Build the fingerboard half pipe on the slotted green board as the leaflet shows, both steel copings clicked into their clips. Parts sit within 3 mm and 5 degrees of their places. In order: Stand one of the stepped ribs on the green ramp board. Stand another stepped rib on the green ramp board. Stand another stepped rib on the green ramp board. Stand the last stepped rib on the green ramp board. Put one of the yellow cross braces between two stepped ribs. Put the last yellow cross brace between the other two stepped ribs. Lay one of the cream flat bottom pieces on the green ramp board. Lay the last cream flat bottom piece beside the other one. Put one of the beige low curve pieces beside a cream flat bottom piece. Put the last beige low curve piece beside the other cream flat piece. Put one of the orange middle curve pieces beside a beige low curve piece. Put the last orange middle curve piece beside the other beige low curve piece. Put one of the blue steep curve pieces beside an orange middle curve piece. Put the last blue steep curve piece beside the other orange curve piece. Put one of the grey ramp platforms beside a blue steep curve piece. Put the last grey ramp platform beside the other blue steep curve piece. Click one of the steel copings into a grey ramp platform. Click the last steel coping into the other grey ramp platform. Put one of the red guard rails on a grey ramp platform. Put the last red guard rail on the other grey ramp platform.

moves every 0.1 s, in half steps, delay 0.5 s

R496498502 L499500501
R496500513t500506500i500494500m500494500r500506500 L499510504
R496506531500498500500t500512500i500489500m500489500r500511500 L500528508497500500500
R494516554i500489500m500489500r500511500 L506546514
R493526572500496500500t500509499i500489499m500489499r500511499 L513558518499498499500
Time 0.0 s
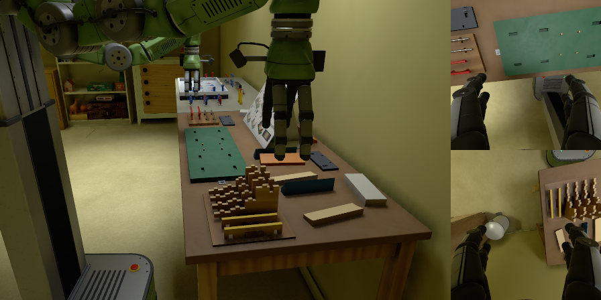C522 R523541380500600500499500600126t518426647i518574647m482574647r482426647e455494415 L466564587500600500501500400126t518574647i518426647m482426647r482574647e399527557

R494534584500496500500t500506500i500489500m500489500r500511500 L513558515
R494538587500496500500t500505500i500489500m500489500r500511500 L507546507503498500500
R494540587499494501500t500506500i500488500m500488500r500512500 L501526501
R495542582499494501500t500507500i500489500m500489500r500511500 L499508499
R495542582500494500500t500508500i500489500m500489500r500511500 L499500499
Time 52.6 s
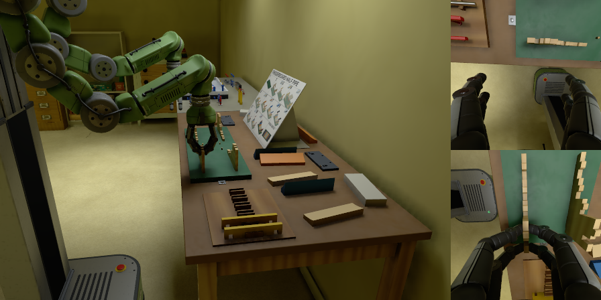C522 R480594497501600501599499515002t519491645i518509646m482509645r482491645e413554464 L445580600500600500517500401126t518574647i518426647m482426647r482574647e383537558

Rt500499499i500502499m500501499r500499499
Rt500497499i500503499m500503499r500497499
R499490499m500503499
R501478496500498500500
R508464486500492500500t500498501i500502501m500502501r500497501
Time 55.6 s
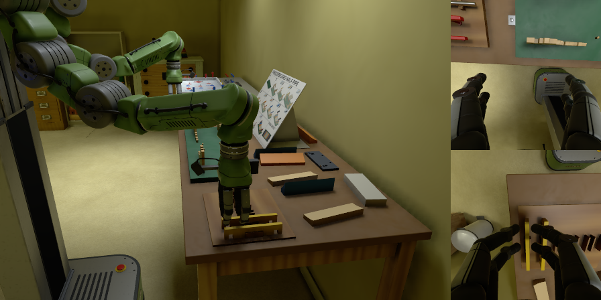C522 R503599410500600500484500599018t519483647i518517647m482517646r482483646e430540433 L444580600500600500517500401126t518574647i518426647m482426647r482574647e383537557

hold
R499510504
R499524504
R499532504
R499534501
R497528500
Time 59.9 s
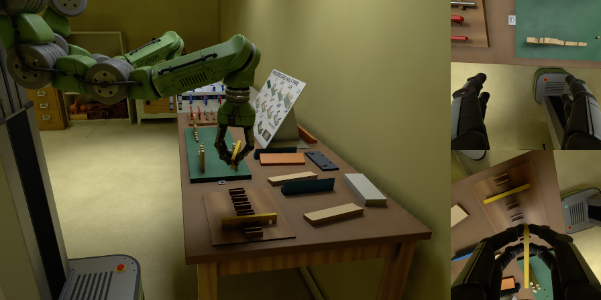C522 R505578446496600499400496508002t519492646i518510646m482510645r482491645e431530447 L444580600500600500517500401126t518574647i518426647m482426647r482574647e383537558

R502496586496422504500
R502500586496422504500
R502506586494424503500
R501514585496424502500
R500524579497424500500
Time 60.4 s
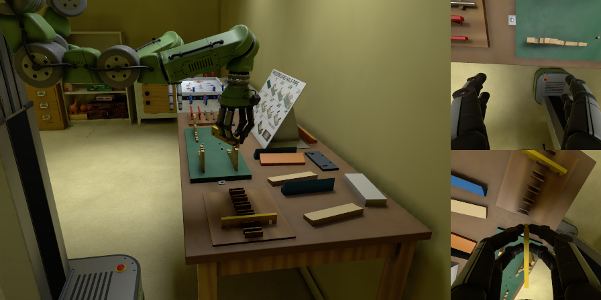C522 R506573469495600494422492439002t519492646i518510646m482509645r482491645e433523457 L444580600500600500517500401126t518574647i518426647m482426647r482574647e383537557

R500534559497432500500
R499542540499446499500
R499536518500470497500
R500524503
R500510497
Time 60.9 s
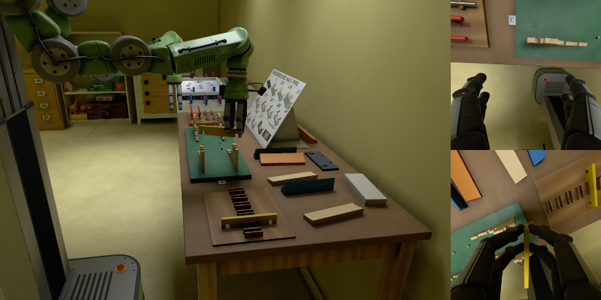C522 R507575493499599486483486402002t519492646i518510646m482509645r482491645e436517470 L445580600500600500517500401126t518574647i518426647m482426647r482574647e383537557

hold
hold
R497498497
hold
R497500497500496500500
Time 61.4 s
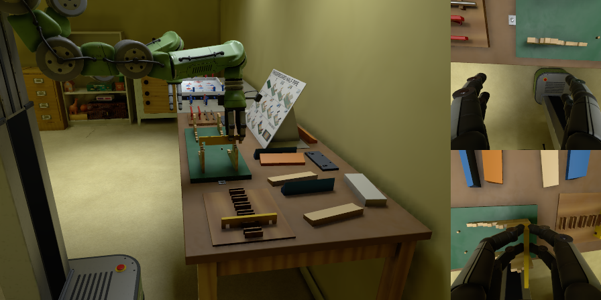C522 R508584500504599484515484403002t519492646i518510646m482509645r482491645e436520476 L444580600500600500517500401126t518574647i518426647m482426647r482574647e383537557

R497502497500494500500
R496508499
R497512497
R499514499
R499510499
R497506500
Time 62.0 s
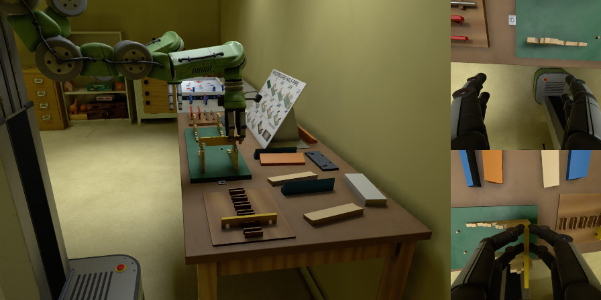C522 R508585500504599485517484403002t519492646i518510646m482509645r482491645e435521475 L444580600500600500517500401126t518574647i518426647m482426647r482574647e383537557

R497502503501500499500
R497500503
R497502503506500500500
R499508499516500501500
R498514493524500503500t500530481r500539471
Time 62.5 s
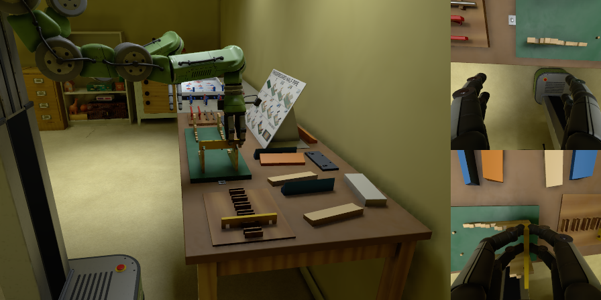C522 R507588500504599485517484403002t519492646i518510646m482510645r482491645e435522475 L444580600500600500517500401126t518574647i518426647m482426647r482574647e383537557

R497516492521500503500
R497514494514500502500
R493508496
R484504496
R479504497
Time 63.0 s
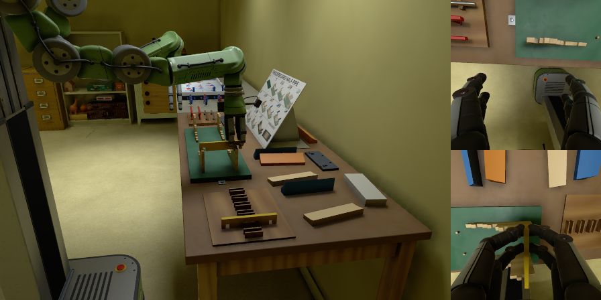C522 R507589500504600492517491402002t519492646i518510646m482510645r482492645e435523474 L444580600500600500517500401126t518574647i518426647m482426647r482574647e383537557

R479504497
R484504496i500456466
R486504498
R486504498
hold
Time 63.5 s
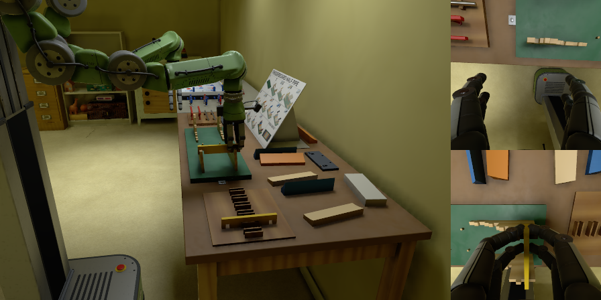C522 R506591500503600500518500402002t519492646i518510646m482510645r482492645e433527470 L444580600500600500517500401126t518574647i518426647m482426647r482574647e383537558

R490506499500500503500
R494506497
R500506500
R506506500
R510504501499500501500
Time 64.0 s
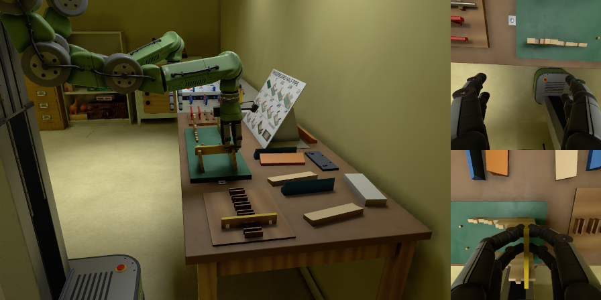C522 R504592499503600501518500402002t519492646i518510646m482510645r482491645e430528469 L445580600500600500517500401126t518574647i518426647m482426647r482574647e383537558

R510502501
R507498501
hold
hold
R497498497
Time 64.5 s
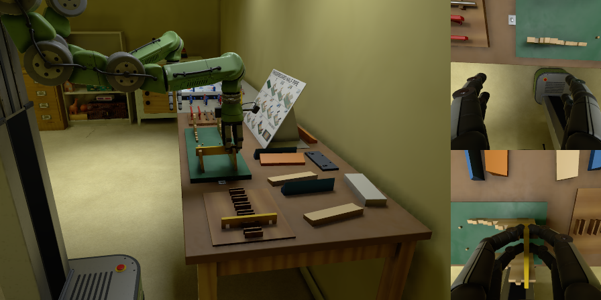C522 R505593499502600501518500402002t519492646i518510646m482510645r482491645e432528469 L444580600500600500517500401126t518574647i518426647m482426647r482574647e383537557

hold
hold
hold
hold
R498498496
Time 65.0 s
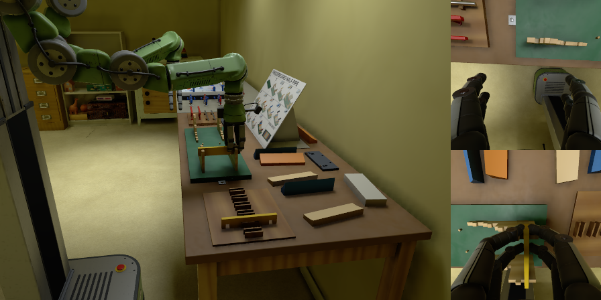C522 R506593500502600500518500402002t519492646i518510646m482510645r482491645e434527470 L444580600500600500517500401126t518574647i518426647m482426647r482574647e383537557

hold
hold
hold
R499500499
R499504499
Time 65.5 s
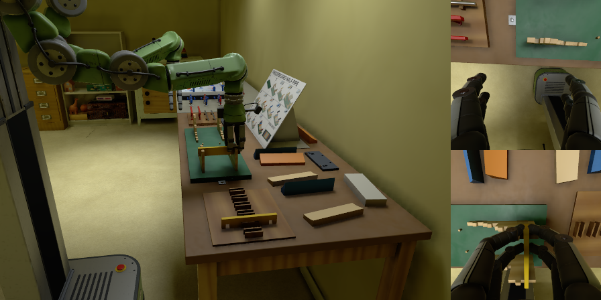C522 R506593500502600500518500402002t519492646i518510646m482510645r482491645e434527470 L444580600500600500517500401126t518574647i518426647m482426647r482574647e383537558

R499506499
R497504497
R497502497
hold
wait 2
R499498499t500516492i500474486m500477488r500522488
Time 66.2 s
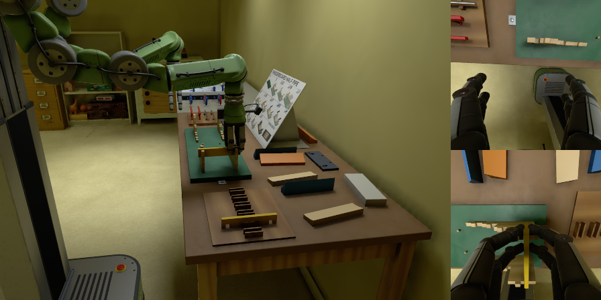C522 R507594499502600500518500402002t519492646i518510646m482510645r482491645e434527470 L444580600500600500517500401126t518574647i518426647m482426647r482574647e383537558

R499496499t500501500i500499500m500499500r500501500
Rt500499500i500501500m500501500r500499500
Rt500499500i500501500m500501500r500499500
Rt500499499i500501499m500501499r500499499
Rt500498499i500502499m500502499r500499499
R499488499t500494500i500505500m500506500r500495500
R497476497501502499500t500493500m500506501r500495501e499486499 Le501502501
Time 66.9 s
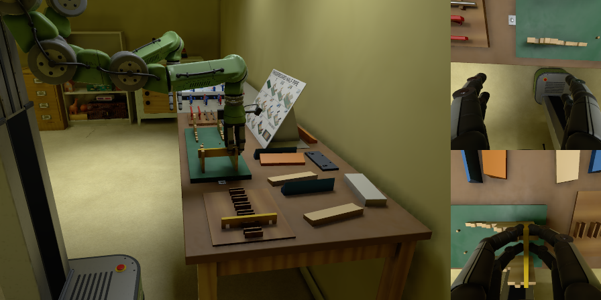C522 R507594499502600500518500402005t519491647i518511647m482511646r482490646e434527470 L444580600500600500517500401126t518574647i518426647m482426647r482574647e383537557

R497456489501518499500t500495500i500503500m500504501
R496440478500536500500i500501500m500501501
R494438454500556500500
R493446431501572501500
R494462418503580500500
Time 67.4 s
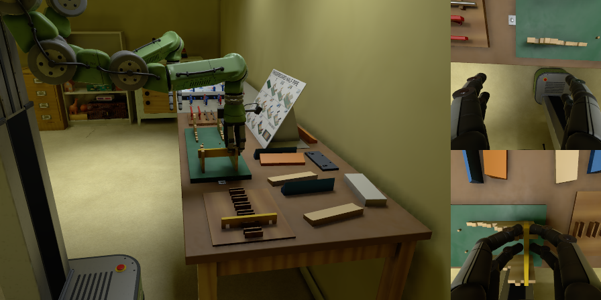C522 R507592499502600500517500402014t519486646i518515646m482515645r482486646e434527470 L444580600500600500517500401126t518574647i518426647m482426647r482574647e383537557

R496474412503582500500
R495488411503582500500
R494496413503580500500
R496504415503580500500
R497510418506580500500
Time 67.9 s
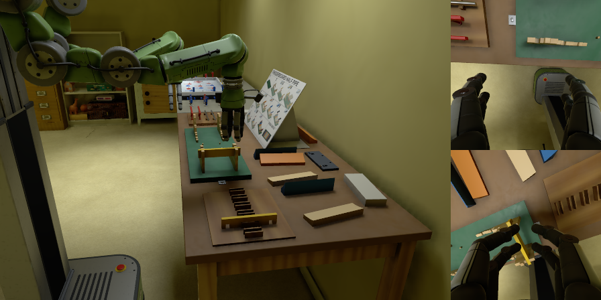C522 R506578488503600501471501404019t519483646i518517646m482517646r482484647e431524465 L444580600500600500517500401126t518574647i518426647m482426647r482574647e383537558

R497516421504578501500
R497520421503580503500
R497522424501580501500
R497524427501580501500
R496526428502580504500
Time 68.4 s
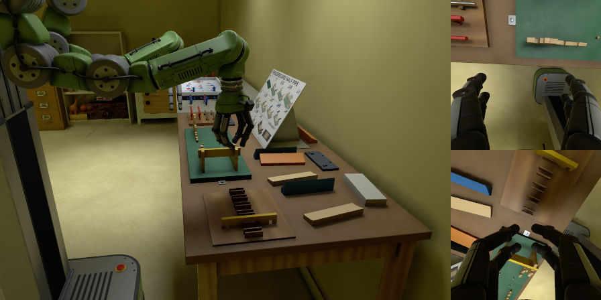C522 R505577465504600502413505451019t519483646i518517646m482517646r482483647e427528455 L444580600500600500517500401126t518574647i518426647m482426647r482574647e383537558

R494526429500580506500
R494528432499580504500
R494530435499580504500
R492530438500580503500
R491530442499578501500
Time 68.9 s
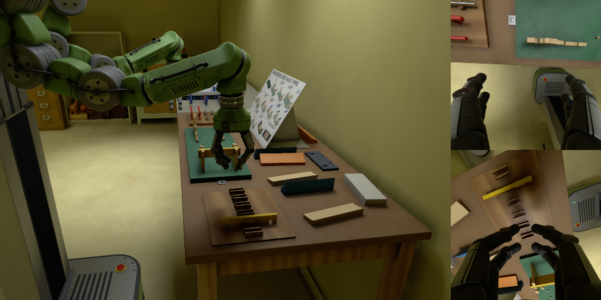C522 R504583444504600502403503524019t519483646i518517646m482517646r482483647e426534447 L444580600500600500517500401126t518574647i518426647m482426647r482574647e383537558

R491534454499574501500
R493534466499568501500
R495530482500542500500
R498520496499516499500
R497510500
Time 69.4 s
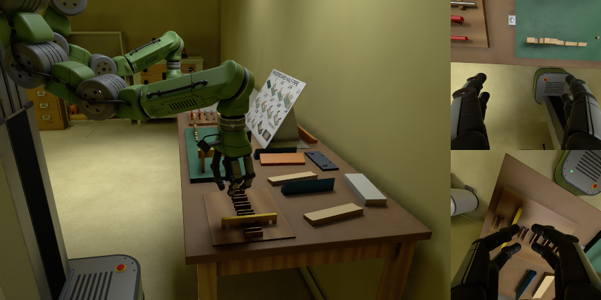C522 R503591426501600501446500584019t519483646i518517646m482517646r482483647e427538441 L445580600500600500517500401126t518574647i518426647m482426647r482574647e383537558

R497502500
R497500500500500500500
hold
R499500501
R499510501
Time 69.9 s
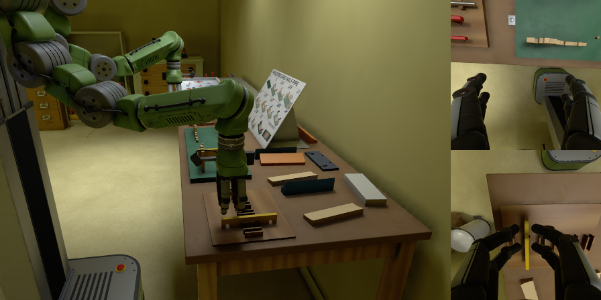C522 R502599420500600500484500599019t519483646i518517646m482517646r482483647e427542438 L445580599500600500517500401126t518574647i518426647m482426647r482574647e383537558

R496522502
R496530502
R499532501
R497528500
R497520500
R497512500
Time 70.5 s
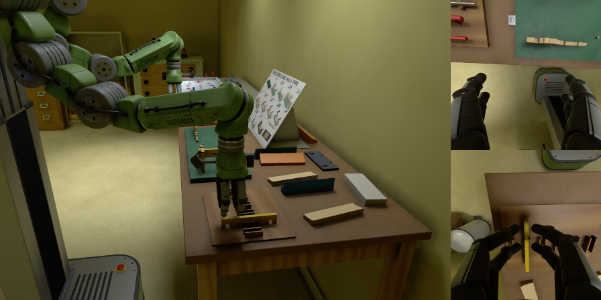C522 R502601420500600500484500599019t519483646i518517646m482517646r482483647e427542438 L444580600500600500517500401126t518574647i518426647m482426647r482574647e383537558

R500506500
hold
R497500500
hold
hold
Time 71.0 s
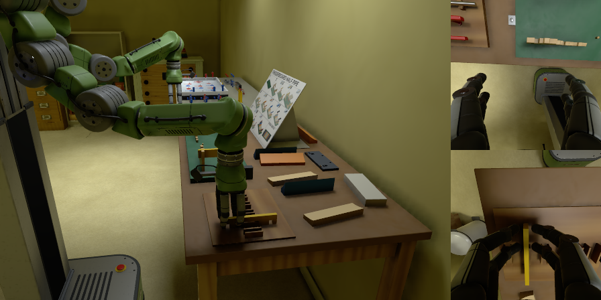C522 R502609421500600500484500599019t519483646i518517646m482517646r482483647e427544438 L445580600500600500517500401126t518574647i518426647m482426647r482574647e383537558

hold
hold
hold
R497498503
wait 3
Rt500504500i500496500m500495500r500505500
hold
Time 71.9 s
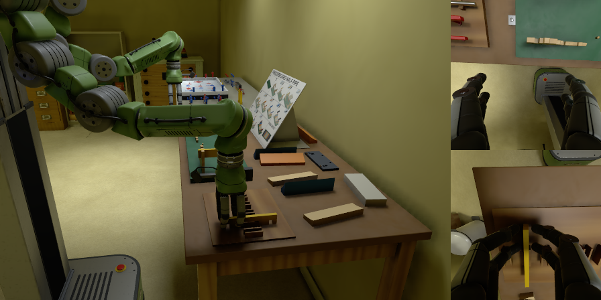C522 R502609421500600500483500599019t519483646i518517646m482517646r482483647e427544438 L444580600500600500517500401126t518574647i518426647m482426647r482574647e383537558

Ri500496500r500505500
Rt500504500i500495500m500495500r500505500
Rm500495500r500505500
Rt500504501i500495500m500495500r500500499
Rt500499500i500499499m500499499r500503499
Rt500511495i500482492m500482491r500520491
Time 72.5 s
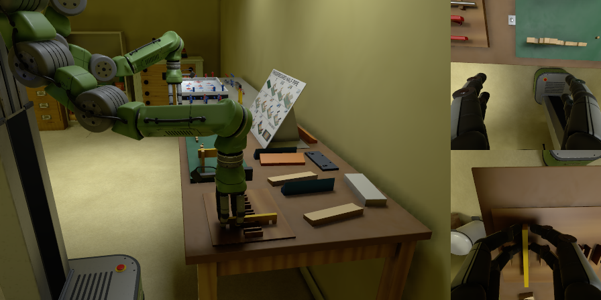C522 R502609421500600500483500599013t519486646i518514646m482514647r482487647e426544438 L444580600500600500517500401126t518574647i518426647m482426647r482574647e383537558

Rt500523486i500467479m500467479r500536478
Rt500531480i500459469m500458468r500544466
Rt500529481m500459469r500543467
Ri500460470r500542468
Ri500460471r500542469
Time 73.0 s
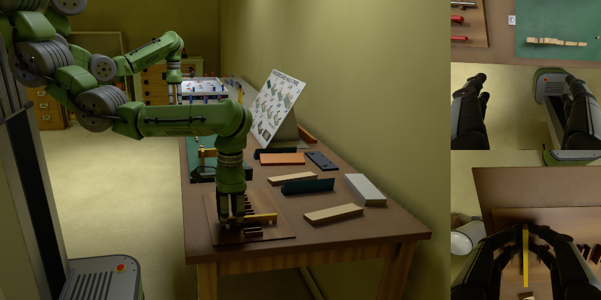C522 R502609421500600500483500599007t519488647i518511647m482510647r482488647e426544438 L444580600500600500517500401126t518574647i518426647m482426647r482574647e383537558

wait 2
R499490499
R499480499
R497468500
R497458500
R497444500496502499500
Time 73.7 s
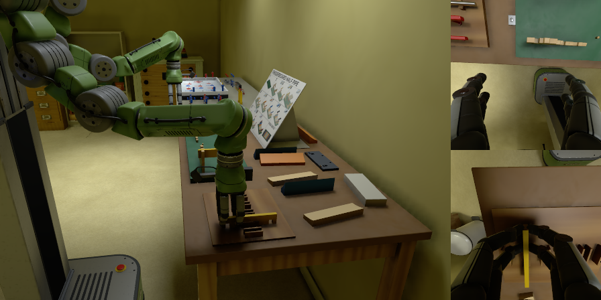C522 R502609421500600500483500599002t519491645i518509645m482509646r482491646e426544438 L444580600500600500517500401126t518574647i518426647m482426647r482574647e383537558

R497432497493502499500
R497436500499500501500
R500450503506498503500
R501472501
R500490500503500500500
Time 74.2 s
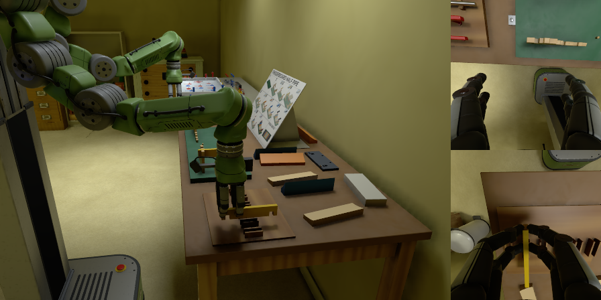C522 R502602421500600499484501599002t519491645i518509645m482509646r482491646e426543438 L444580600500600500517500401126t518574647i518426647m482426647r482574647e383537558

hold
hold
hold
B504504500
B510510500
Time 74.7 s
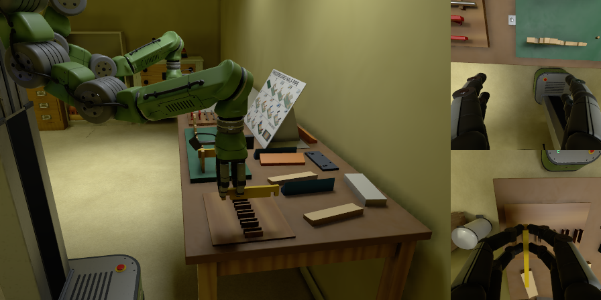C522 R502589421500600500483500599002t519491645i518509645m482509646r482491646e427539438 L444580600500600500517500401126t518574647i518426647m482426647r482574647e383537558

B517517499
R502500507499500501500 B524524499
B531531499
B537536499
R502498504 B541540499
B544544499
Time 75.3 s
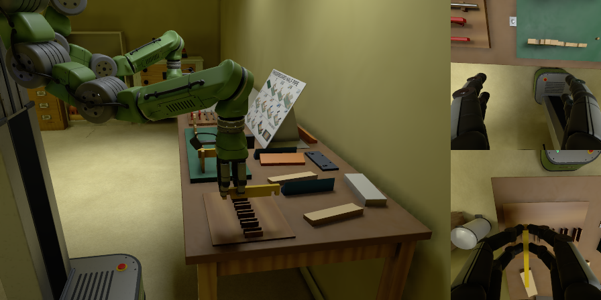C522 R503589422500600501484499599002t519491645i518509645m482509646r482491646e429539440 L445579601500600500517500401126t518574647i518426647m482426647r482574647e384537560

B546547499
B548548499
B548548499
B547547499
B545545499
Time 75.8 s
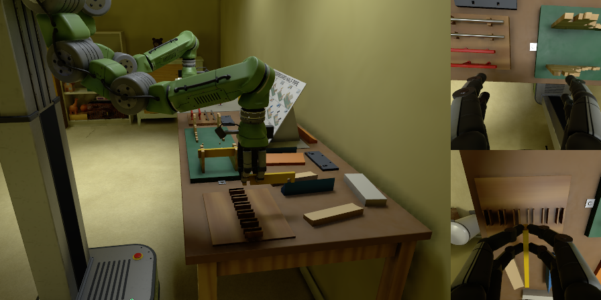C522 R517590442500600500484500599002t519491645i518509645m482509646r482491646e443539459 L461580621500600500517500401126t518574647i518426647m482426647r482574647e399537579

B542542499
B538538499
B533533499
B527527499
B521521500
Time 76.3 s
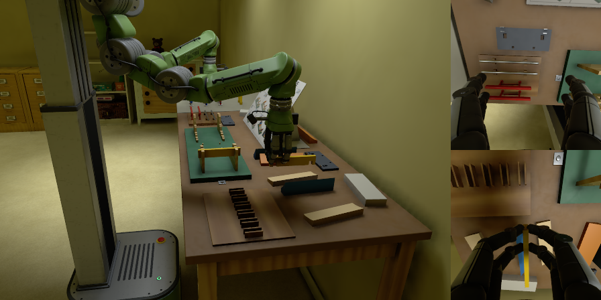C522 R539590471500600500485500599002t519491645i518509645m482509646r482491646e464539489 L483580650500600500516500401126t518574647i518426647m482426647r482574647e421537608

B514514500
B507506500
hold
hold
hold
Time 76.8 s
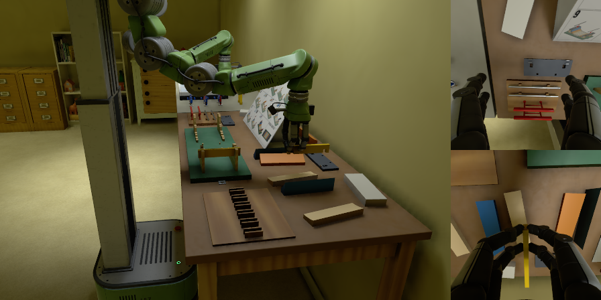C522 R555589493500600500485500599002t519491645i518509645m482509646r482491646e480539511 L500581672499600500516500401126t518574647i518426647m482426647r482574647e437537630

hold
hold
hold
hold
hold
